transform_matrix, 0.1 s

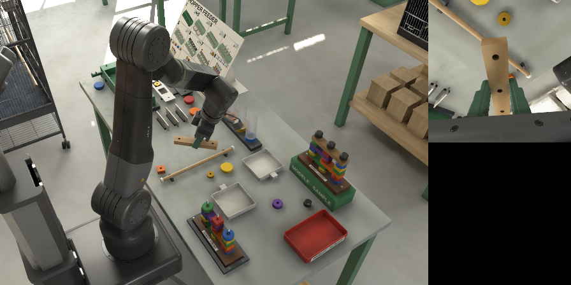R 378 165 147, -26 23 -94, -66 -75 0, 25. Base. Camera -89 -707 1143, 37 60 -71, 86 -51 1
matrix: 0.706 -0.660 -0.259 0.378 -0.618 -0.752 0.231 0.165 -0.347 -0.003 -0.938 0.147; gripper: 0.025
base: 0.000 0.000 0.000

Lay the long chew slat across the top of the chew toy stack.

matrix: 0.625 -0.746 -0.229 0.361 -0.699 -0.666 0.261 0.116 -0.347 -0.003 -0.938 0.154; gripper: 0.001
